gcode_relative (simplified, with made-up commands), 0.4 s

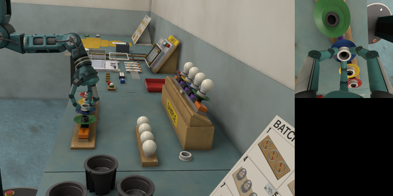R 382 -13 880, 0 -1 -100, -82 57 0, 35, tips 0 -25 152, 23 13 152, -23 13 152. Base. Camera 643 -1067 1318, -2 94 -34, 100 5 7

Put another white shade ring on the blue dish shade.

G91 G1 X-0.3 Y-0.1 Z-5.6 A0.1 B-0.1 C-24.3 S19.6
M100 (middle) -0.1 -1.0 -1.6
